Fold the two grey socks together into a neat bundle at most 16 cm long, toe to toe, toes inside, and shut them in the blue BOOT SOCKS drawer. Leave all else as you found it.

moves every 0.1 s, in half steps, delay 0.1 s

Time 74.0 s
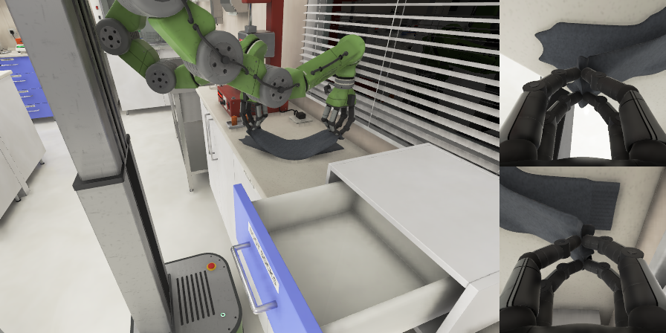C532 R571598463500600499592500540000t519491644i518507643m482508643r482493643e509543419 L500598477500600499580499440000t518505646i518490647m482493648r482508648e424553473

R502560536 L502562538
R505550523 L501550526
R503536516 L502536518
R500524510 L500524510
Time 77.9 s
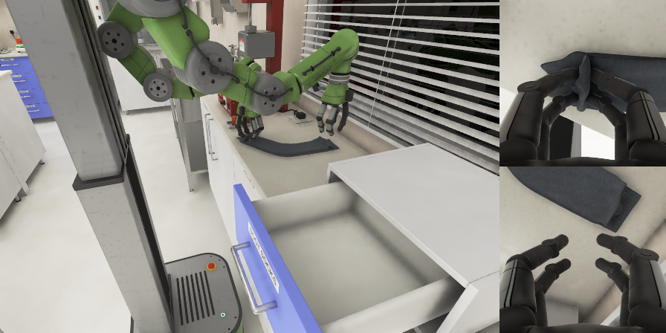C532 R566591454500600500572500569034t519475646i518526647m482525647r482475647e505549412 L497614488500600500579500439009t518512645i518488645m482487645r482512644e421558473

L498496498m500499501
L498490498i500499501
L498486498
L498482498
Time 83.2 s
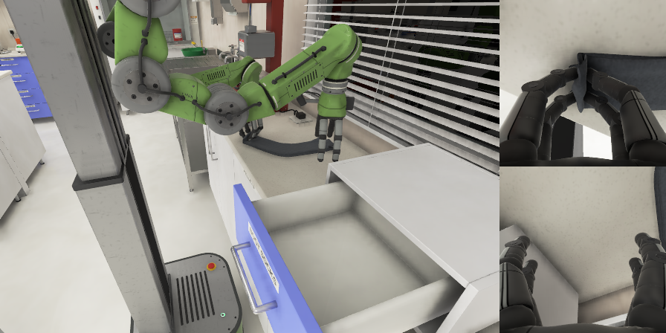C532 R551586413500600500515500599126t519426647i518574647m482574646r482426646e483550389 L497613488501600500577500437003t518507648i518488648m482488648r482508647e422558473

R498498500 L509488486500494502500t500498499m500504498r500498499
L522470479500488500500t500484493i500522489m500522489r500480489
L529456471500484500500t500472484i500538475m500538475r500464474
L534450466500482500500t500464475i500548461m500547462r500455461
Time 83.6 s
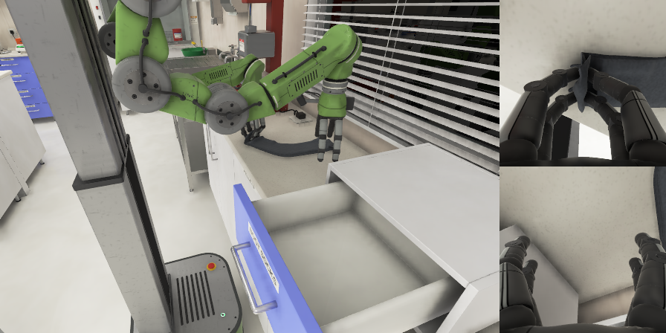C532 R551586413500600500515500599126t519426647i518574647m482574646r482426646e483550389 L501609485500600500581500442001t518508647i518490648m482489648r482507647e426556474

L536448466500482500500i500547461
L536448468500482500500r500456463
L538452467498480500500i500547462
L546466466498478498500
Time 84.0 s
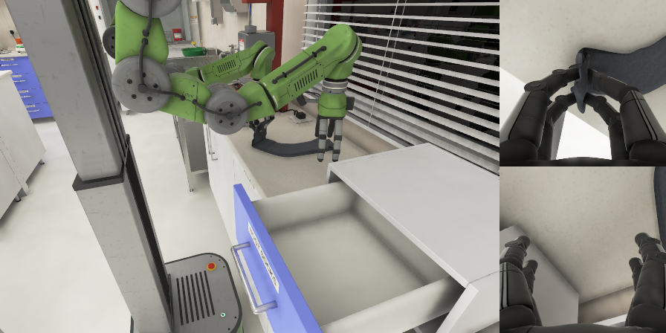C532 R551586413500600500515500599126t519426647i518574647m482574646r482426646e483550389 L509598478500600501589500454000t518507647i518491647m482490647r482506646e436553474

L555482468500476498500
L556508476500476500500
L556528482498478500500
L552542487500480498500
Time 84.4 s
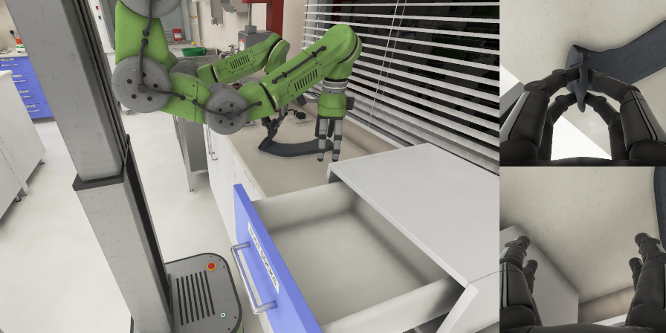C532 R551586413500600500515500599126t519426647i518574647m482574646r482426646e483550389 L521597471499600500596501470000t517507647i518491647m482490647r482506646e449553473

L547546490500482498500
L539542492500484498500
L534536495500486498500
L524528497499490496500
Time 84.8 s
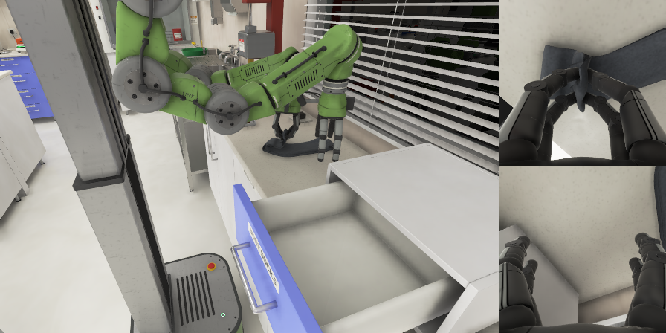C532 R551586413500600500515500599126t519426647i518574647m482574646r482426646e483550389 L532606469499600500599501483000t517507647i518491647m482490647r482505646e457556472

L516520497499492496500
hold
L500502500
hold
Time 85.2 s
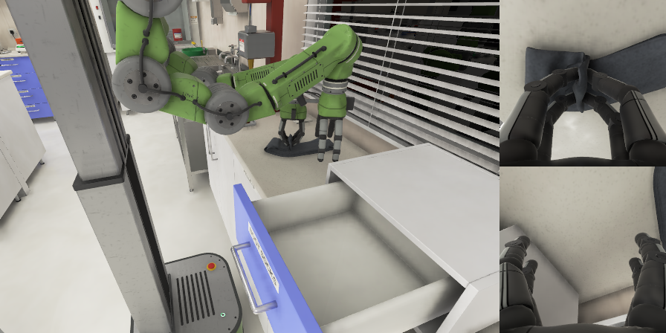C532 R551586413500600500515500599126t519426647i518574647m482574646r482426646e483550389 L535610469500600500599500488000t517507647i518491647m482490647r482505646e459557472

hold
hold
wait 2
L496500503
hold
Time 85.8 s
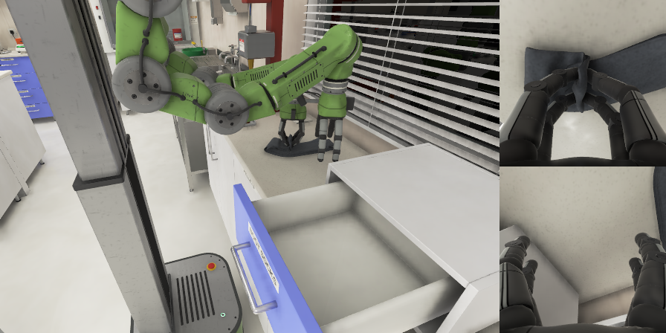C532 R551586413500600500515500599126t519426647i518574647m482574646r482426646e483550389 L535610469500600500599500488000t517507647i518491647m482490647r482506646e458557472

L498498500
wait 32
Lt502467476i500546463m500546464r500457464
Lt501479486i500533478m500533478r500471479
Lt501503497i500505495m500505495r500499496
L498498500t501518500i500485499m500486499r500519500
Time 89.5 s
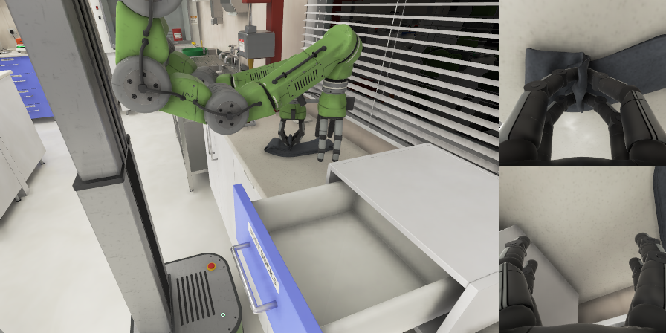C532 R551586413500600500515500599126t519426647i518574647m482574646r482426646e483550389 L535610469500600500599500488001t517508646i518491646m482490646r482507645e458557472

Lt501520501i500481500m500482500r500522501
Lt501517502i500479502m500481502r500522502
Lt500506500i500491501m500491501r500509501
Lt500500499i500498500m500498500r500502500
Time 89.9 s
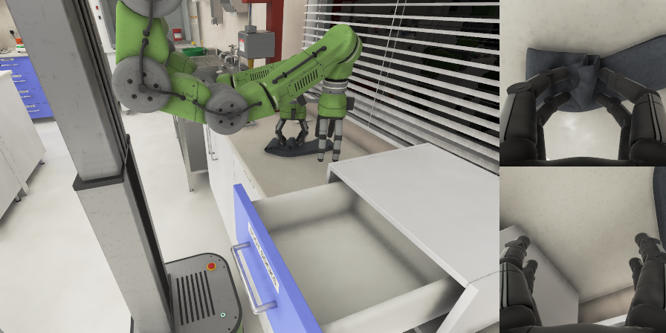C532 R551586413500600500515500599126t519426647i518574647m482574646r482426646e483550389 L535610469500600500599500488040t519528647i518472647m482472647r482528646e458557472

Lt500498500i500501500m500501500r500498500
hold
L498496500
L498494500
L498494500
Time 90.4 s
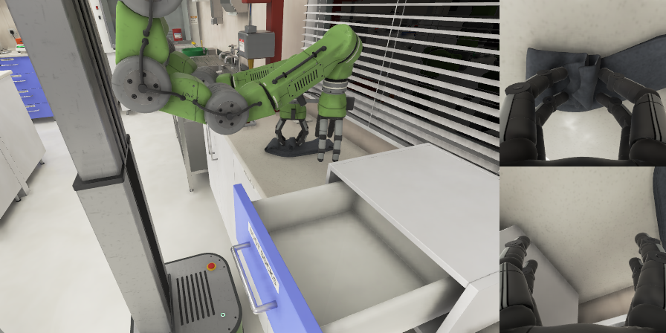C532 R551586413500600500515500599126t519426647i518574647m482574646r482426646e483550389 L535609469500600500599500488037t518526647i518473646m482473647r482527646e458557472

L498494500
L496492501
L496488501
L498482500
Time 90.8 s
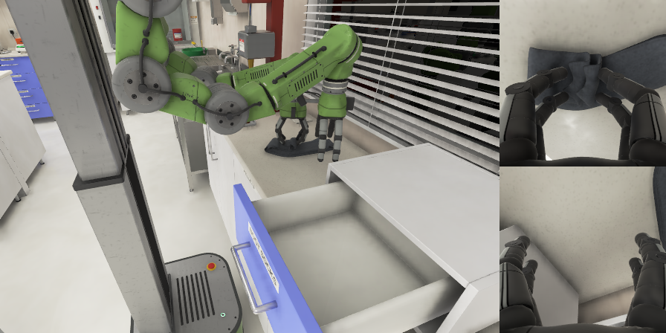C532 R551586413500600500515500599126t519426647i518574647m482574646r482426646e483550389 L535608469500600500599500488037t518526647i518473646m482473647r482526646e458556472

L498474498500496500500
L502470500500490500500
L516466501500482502500
L538466504500474502500
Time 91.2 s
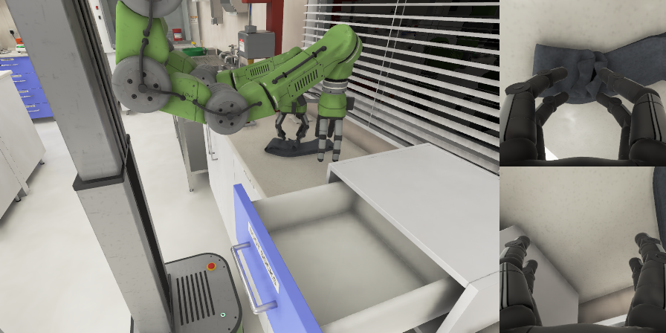C532 R551586413500600500515500599126t519426647i518574647m482574646r482426646e483550389 L536602469500600500600500493037t518526647i518473646m482473647r482526646e461554472

L567482506500470500500
L592502509500468500500
L602510509500466498500
L596514510500468498500
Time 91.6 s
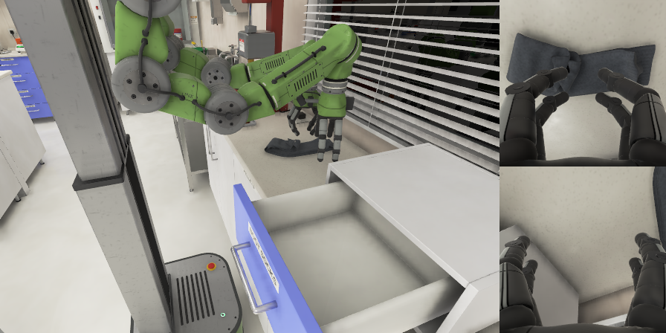C532 R551586413500600500515500599126t519426647i518574647m482574646r482426646e483550389 L552600471499600500599501516037t518526647i518473646m482473647r482526646e479547472

L580528512499478496500
L560542512501490496500
L532548508501496496500
L513542505
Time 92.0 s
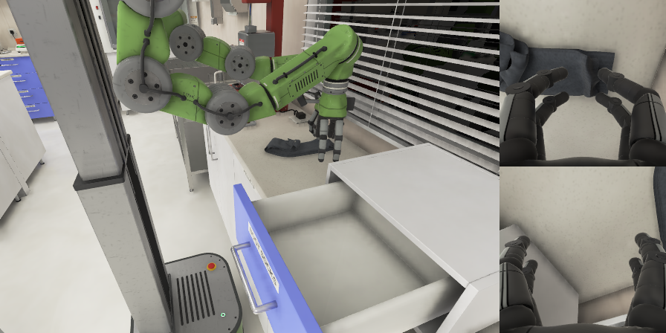C532 R551586413500600500515500599126t519426647i518574647m482574646r482426646e483550389 L569608473498600500595502530037t518526647i518473646m482473647r482526646e493539473

L503532504
L498520500
hold
hold
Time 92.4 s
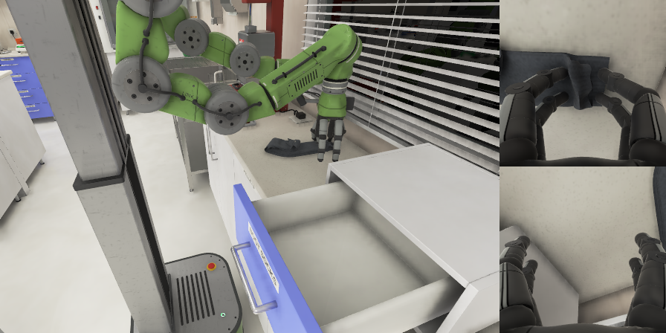C532 R551586413500600500515500599126t519426647i518574647m482574646r482426646e483550389 L570613473500600500595500530037t518526647i518473646m482473646r482526646e493539473

hold
L494506499t500496500i500503500m500503500r500497500
L492508500t500495500i500504500m500504500r500495500
L489508498t500495500i500504500
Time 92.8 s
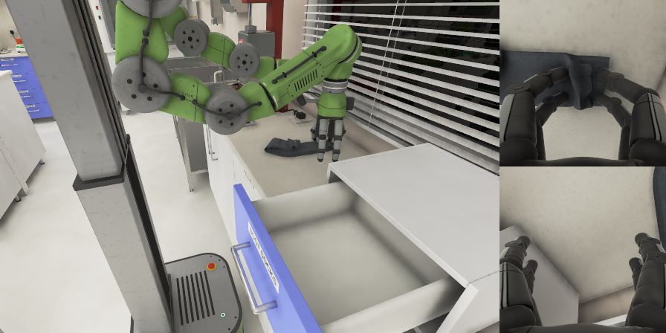C532 R551586413500600500515500599126t519426647i518574647m482574646r482426646e483550389 L570613473500600500595500530034t518524647i518475646m482475646r482525646e493539473

L487508499t500495500i500504501m500504501r500495501
L487508499t500495500i500504501m500504501r500496500
L487506499t500495500i500504501m500503501r500495500
L487508499t500495500i500504501m500504501r500494500
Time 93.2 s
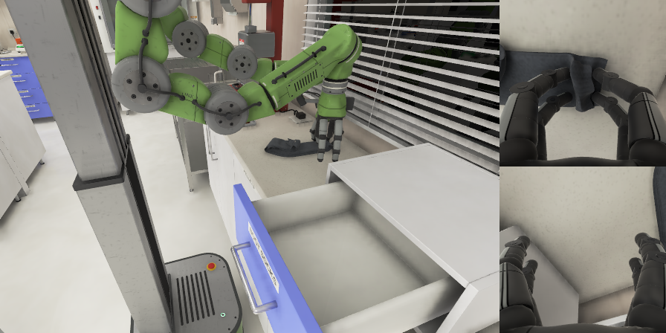C532 R551586413500600500515500599126t519426647i518574647m482574646r482426646e483550389 L568613473500600500595500530022t518518647i518480646m482480646r482520647e491541473

L487508499t500495500i500504500m500504500r500495500
L487508497t500495500i500504500m500504500r500495500
L487508497t500494500i500505501m500504501r500494500
L487508499t500494500i500504501m500503501r500494500
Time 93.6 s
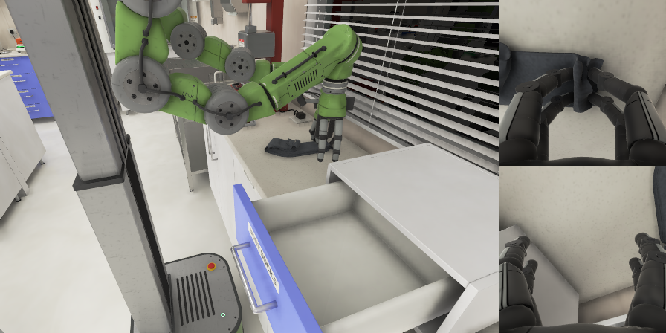C532 R551586413500600500515500599126t519426647i518574647m482574646r482426646e483550389 L567613472500600500595500530011t518512647i518486646m482486646r482515647e489543473

L487508499t500494500i500504501m500503501r500494500
L489508498t500493499i500505500m500504500r500493499
Lt500493499i500505500m500504500r500493499
Lt500498499i500506500m500505500r500492499
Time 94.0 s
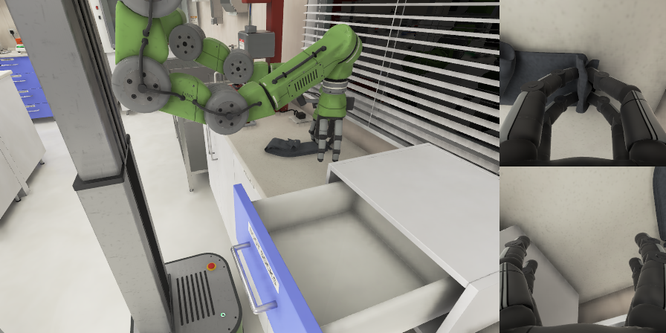C532 R551586413500600500515500599126t519426647i518574647m482574646r482426646e483550389 L566613472501600500595499530003t518508648i518489647m482489647r482510648e489544473

L491508498i500501500m500505500r500492499
L483500495498504502500t500495498i500503499m500502499r500496498
L472488494498508500500t500482492i500520490m500519490r500478488
L461470490500514500500t500470483i500537476m500536476r500462473
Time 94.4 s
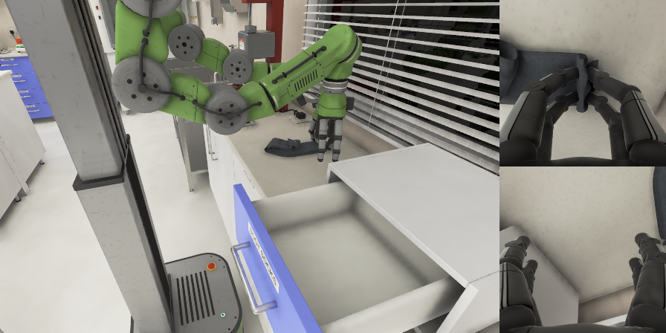C532 R551586413500600500515500599126t519426647i518574647m482574646r482426646e483550389 L564613472500600500596500528003t518508648i518489648m482489647r482509648e486546473

L452456488500518500500t500463474i500547462m500545464r500453460
L446448485500518500500t500464474
L443446483500520502500
L442450486500522502500r500454461
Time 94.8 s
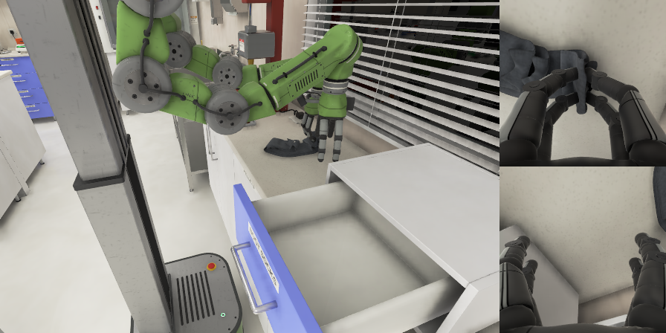C532 R551586413500600500515500599126t519426647i518574647m482574646r482426646e483550389 L554603469501600500599499516000t519506647i518490647m482491646r482508647e476550471

L440458488500522502500
L435478491500524502500i500546464m500544466
L428498497501526504500
L429522503501524504500
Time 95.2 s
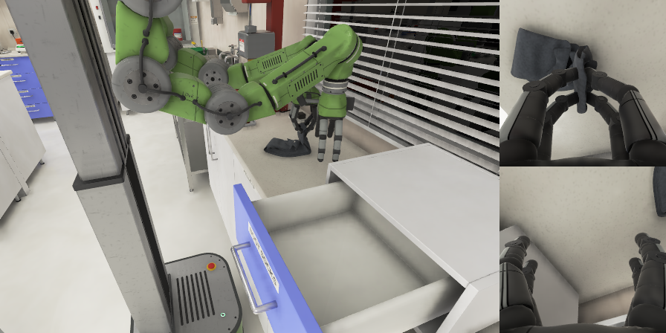C532 R551586413500600500515500599126t519426647i518574647m482574646r482426646e483550389 L541596467501600500600499499000t519506647i518490647m482491646r482508647e463552471

L434538508498522502500
L444538508498518502500
L455532508500516502500
L466526505500512502500
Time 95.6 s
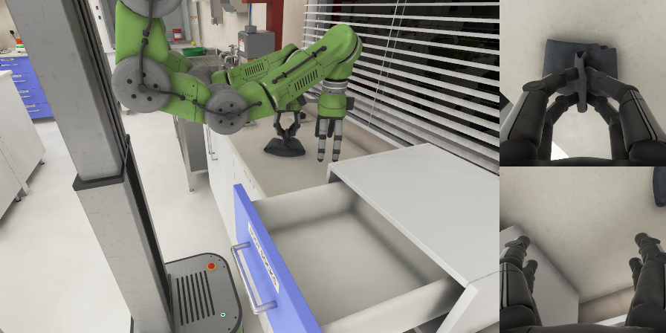C532 R551586413500600500515500599126t519426647i518574647m482574646r482426646e483550389 L528603468500600500599500484000t519506647i518490647m482491646r482508647e452557472

L476520503500508500500
L486510501500504500500
hold
hold
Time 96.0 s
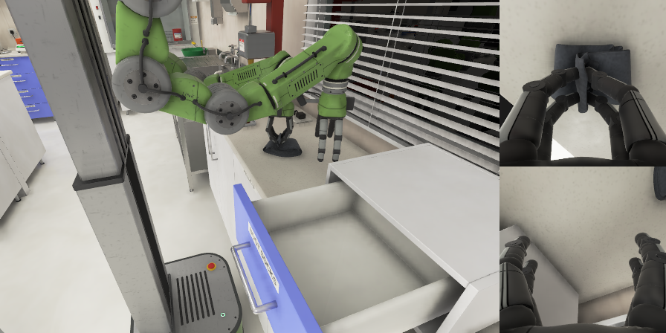C532 R551586413500600500515500599126t519426647i518574647m482574646r482426646e483550389 L524607469500600500598500480000t519506647i518490647m482491646r482508647e448559472

hold
L498498500
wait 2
L498500502t499466475i500545465m500543467r500455463
L499502504t499478485i500532479m500530480r500468477
Lt499502496i500505495m500504496r500496494
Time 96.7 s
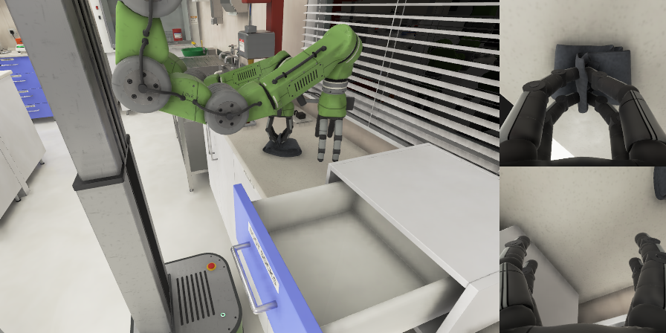C532 R551586413500600500515500599126t519426647i518574647m482574646r482426646e483550389 L524607469500600500598500480001t519507647i518490646m482491646r482508647e449559473

L500498502t500518499i500486500m500485501r500516499
Lt500520500i500482501m500482501r500519500
L500494500t500518501i500480502m500480502r500521501
L502492500t500506501i500491501m500491501r500509501
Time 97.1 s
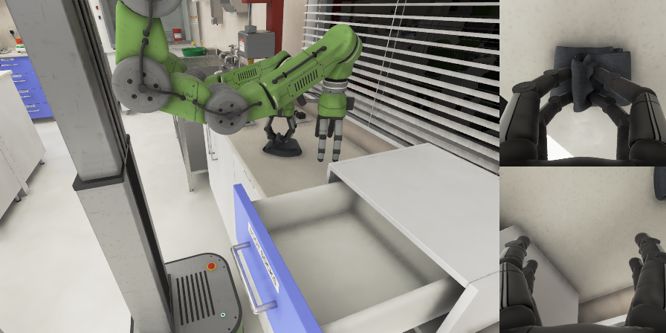C532 R551586413500600500515500599126t519426647i518574647m482574646r482426646e483550389 L525607469500600500598500479035t519527646i518476646m482475646r482525646e449558473

L502490500i500498500m500498500r500502500
L502486498t500494499i500510498m500510498r500490498
L502482498t500484495i500524492m500524492r500476492
L502474500t500476491i500535485m500535485r500466486
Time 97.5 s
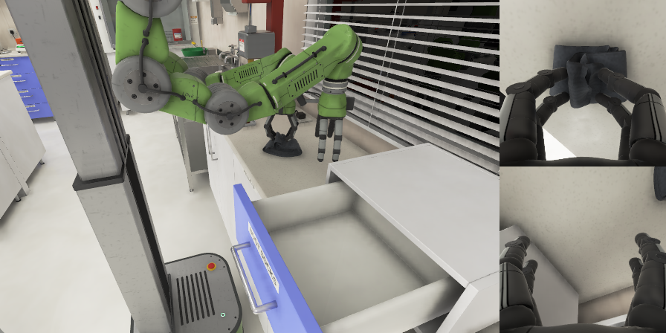C532 R551586413500600500515500599126t519426647i518574647m482574646r482426646e483550389 L526604469500600500598500479023t518521645i518482644m482482644r482518644e450557472

L500466502t500505501i500492502m500492502r500508502
L500450508t500514505i500480507m500481507r500519507
R496500503 L494438520t500516505i500475507m500478507r500522507
R488500521 L483448546t500506501i500489502m500491502r500509502
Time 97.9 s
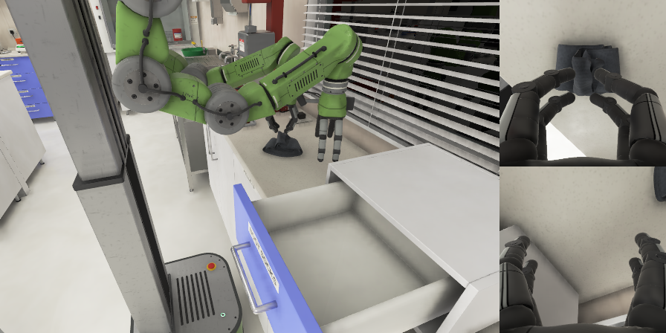C532 R551586413500600500515500599126t519426647i518574647m482574646r482426646e483550389 L526593471500600500598500479034t518526647i518476646m482476647r482525647e451552473

R480502541e494496511 L471468574t500501500i500498500m500498500r500502500e494488509
R471506565 L465480587t500498500
R466506583 L464484591r500499500
R463506587 L464486591t500499500m500501500
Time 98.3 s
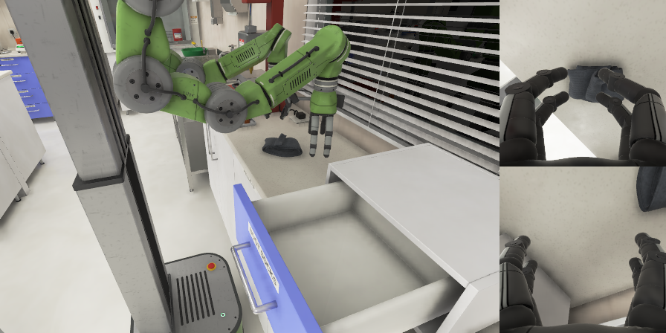C532 R546587426500600499515501599126t519426647i518574647m482574646r482426646e482551393 L519588488500600499598499479037t519526647i518473646m482473647r482527647e447550477

R463508587 L464484589
R463508586 L464484589
R463506586 L465486587
R463506586 L469488576
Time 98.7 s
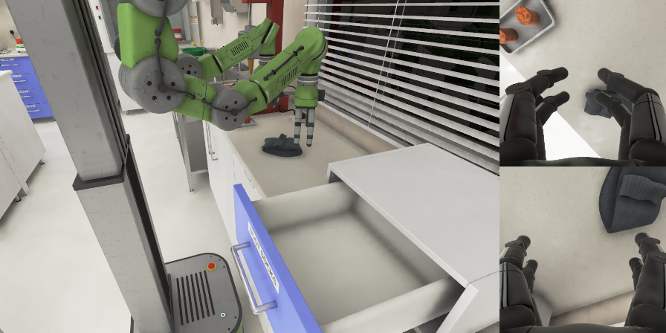C532 R538589446500600499516501599126t519426647i518574647m482574646r482426646e482553400 L512585508500600499598499479036t519526647i518474646m482474647r482526647e444547481

R464506583 L474488563e494472511
R469506574 L481490547
R474504561 L486492532
R479502545 L491496514
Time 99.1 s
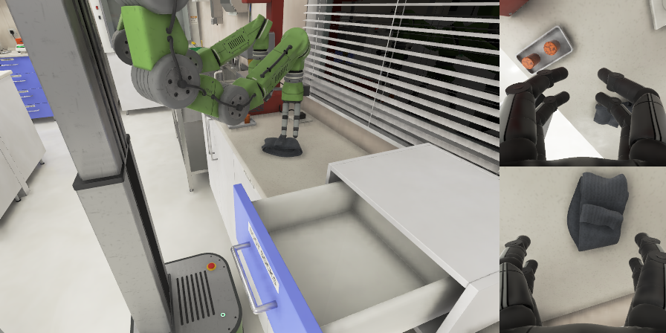C532 R531591463500600499516501599126t519426647i518574647m482574646r482426646e482553409 L507583520500600499598500479036t519526647i518474646m482474647r482526647e443542483

R486500530
R493500514
L499498496
hold
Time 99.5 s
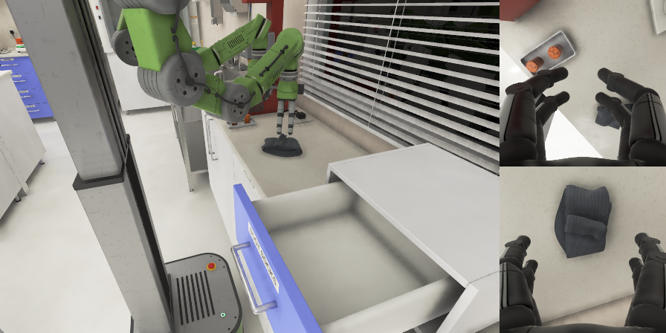C532 R529591467500600499516501599126t519426647i518574647m482574646r482426646e483553411 L507583520500600500598500479036t519526647i518474646m482474647r482526647e443542483

hold
hold
hold
R499498494 L499498496
hold
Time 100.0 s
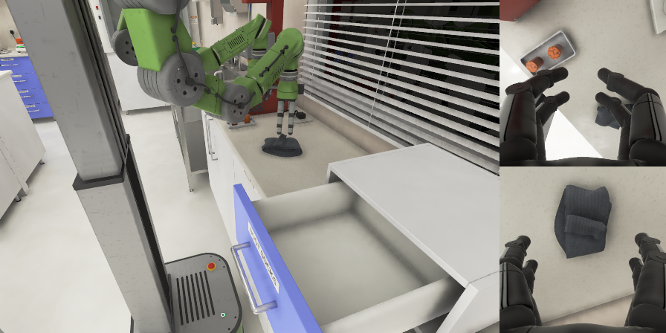C532 R529591467500600500515500599126t519426647i518574647m482574646r482426646e483554411 L507583520500600500598500479036t519526647i518474646m482474647r482526647e443542483

hold
hold
R495514497500504500500
R491532498500508500500e492514493
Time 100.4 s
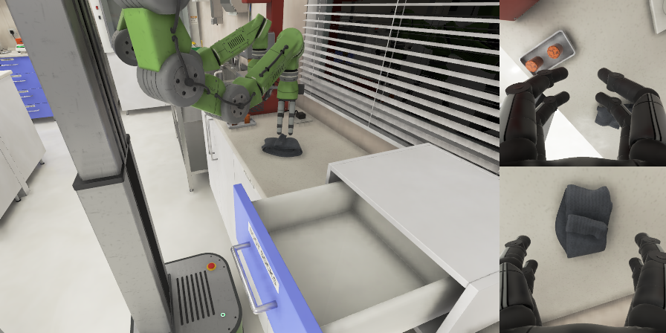C532 R529592467500600500517500599126t519426647i518574647m482574646r482426646e482554411 L507583520500600500598500479036t519526647i518474646m482474647r482526647e443542483

R491550498500510500500e489518488
R491560496500510500500
R493562495
R498556498
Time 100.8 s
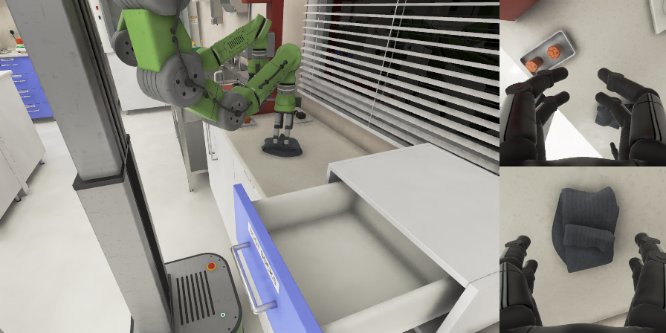C532 R528605466499600499523501597126t519426647i518574647m482574646r482426646e480559409 L507583520500600500598500479036t519526647i518474646m482474647r482526647e443542483

R500548498
R497538496502500500500
R498524498
R498514498
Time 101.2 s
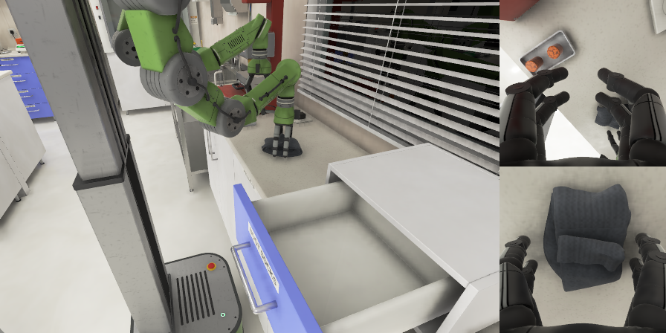C532 R528613466499600500523501597126t519426647i518574647m482574646r482426646e479562408 L507583520500600500598500479036t519526647i518474646m482474647r482526647e443542483

R499506496
R499502496
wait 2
Rt500503500i500497500m500496500r500503500
Rt500509500i500492500m500491500r500509500
Rt500512500i500488500m500487500r500512500
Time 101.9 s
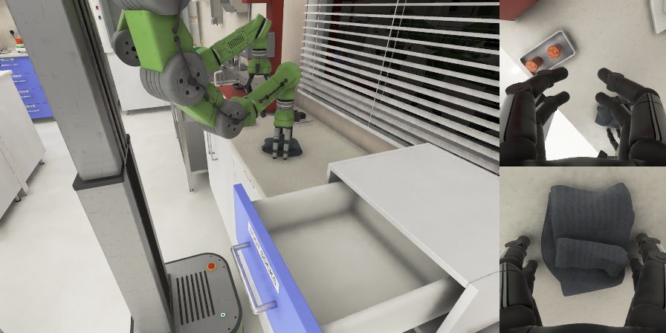C532 R528614466500600500523500597126t519428647i518572647m482572646r482428647e479562407 L507583520500600500598500479036t519526647i518474646m482474647r482526647e443542483

Rt500511500i500488500m500488500r500512500
Rt500508500i500489500m500488500r500512500
R498500498t500506500i500489500m500487500r500512500
Rt500505500i500488500m500487500r500512500
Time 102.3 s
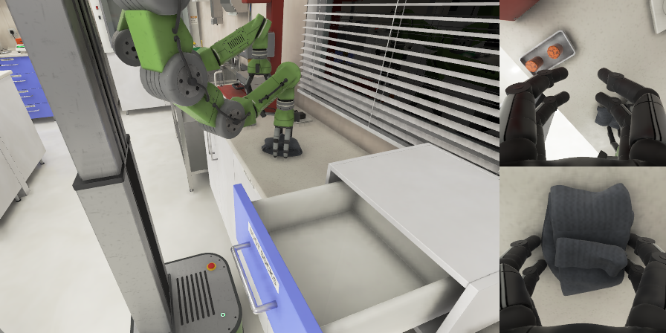C532 R528614466500600500523500597101t519441647i518558647m482557646r482443647e479562407 L507583520500600500598500479036t519526647i518474646m482474647r482526647e443542483

Rt500506500i500488500m500487500r500512500
Rt500507500i500488500m500487500r500512500
Rt500508500i500488500m500494500r500511500
Rt500508499i500495500m500495500r500505500
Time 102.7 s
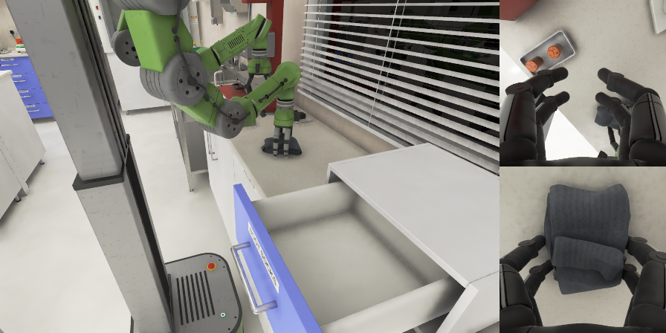C532 R528614466500600500523500597080t519449647i518546646m482543646r482455646e479562407 L507583520500600500598500479036t519526647i518474646m482474647r482526647e443542483

Rt500509499i500495500m500496500r500505500
Rt500509500i500496500
Rt500505500i500486499m500487499r500514499
Rt500519497i500465492m500466492r500535492
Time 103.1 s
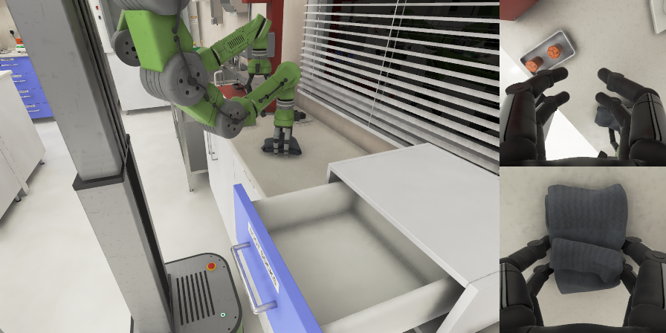C532 R528614466500600500523500597064t519460646i518540646m482539646r482460646e479562407 L507583520500600500598500479036t519526647i518474646m482474647r482526647e443542483

Rt500533491i500450480m500450480r500550480
Rt500528492i500462485m500462485r500538485
Rt500514497i500484496m500482495r500519495
Rt500504501i500498504m500490500r500512499
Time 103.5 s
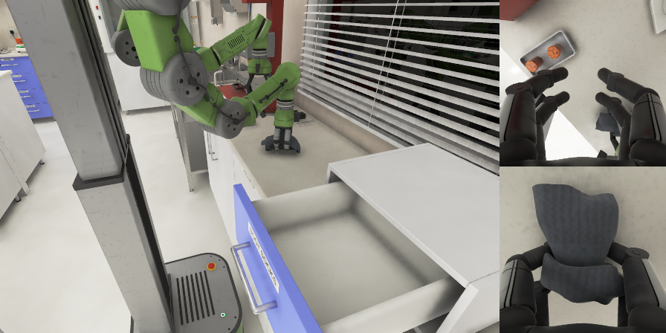C532 R528615466500600500523500597006t519482642i518505637m482511640r482487641e479562407 L507583520500600500598500479036t519526647i518474646m482474647r482526647e443542483

Rt500501501i500501504m500494501r500508500
Rt500501501i500502503m500495500r500507499
R500492498t500500501i500501502m500496500r500506500
R500484498t500499501i500502502m500497500r500504500
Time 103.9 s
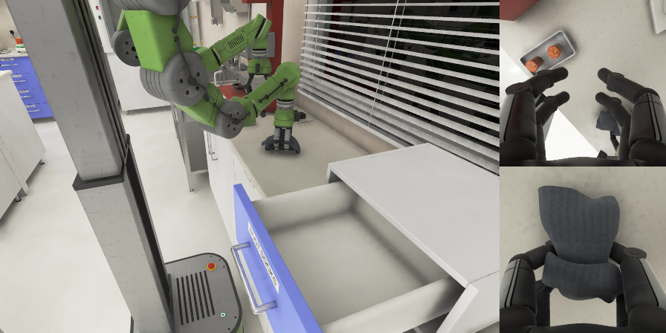C532 R528614466500600500523500597011t519481645i518509643m482513645r482486645e479562407 L507583520500600500598500479036t519526647i518474646m482474647r482526647e443542483

R500472498i500502501m500497500
R498460498i500501501m500497500
R498452498t500499501i500501501m500498500r500503500
R498452498i500501501
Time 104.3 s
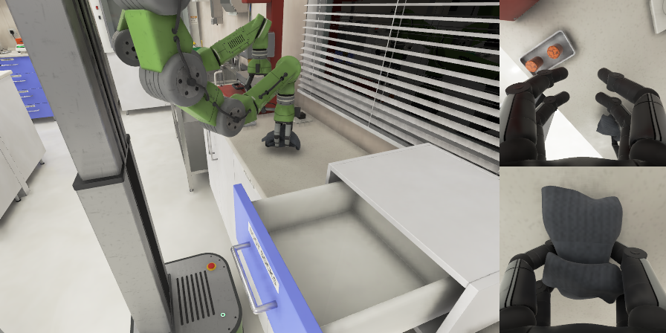C532 R528607466500600500523500597016t519480645i518512645m482514646r482485646e480560408 L507583520500600500598500479036t519526647i518474646m482474647r482526647e443542483

R500460498
R500470498
R500482498
Rm500498500r500503499
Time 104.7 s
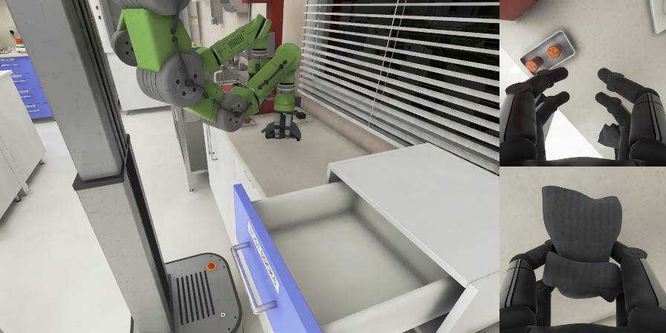C532 R528600466500600500523500597018t519479646i518513646m482515646r482485647e481558409 L507583520500600500598500479036t519526647i518474646m482474647r482526647e443542483

hold
hold
hold
R513484483500504500500
R530468467500506500500
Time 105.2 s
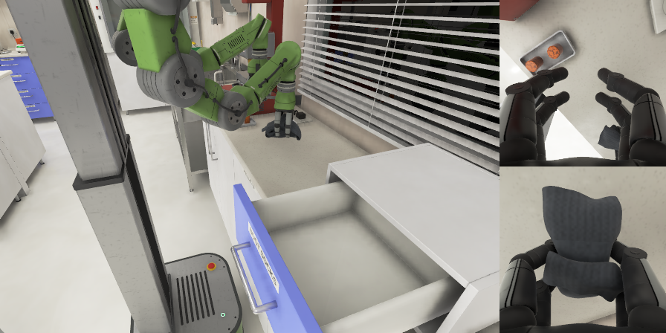C532 R528599466500600500523500597018t519479646i518513646m482515647r482485647e481557409 L507583520500600500598500479036t519526647i518474646m482474647r482526647e443542483

R545454454500508500500
R555444443500510500500 L499498496
R560440436500512500500
R559442430500514500500
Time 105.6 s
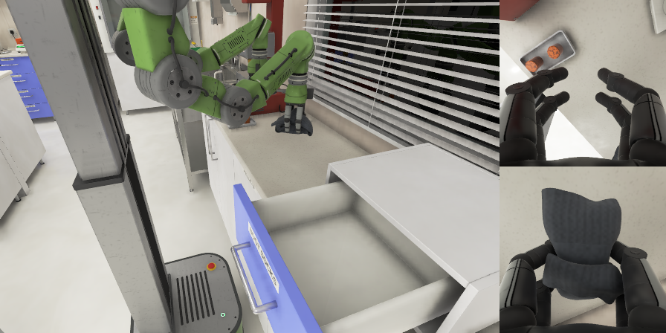C532 R539589456500600500530500595018t519479646i518513646m482515647r482485647e486551406 L507583520500600500598500479036t519526647i518474646m482474647r482526647e443542483

R556446425498514500500
R551452420498512500500
R545458415500512498500
R540466408498512498500
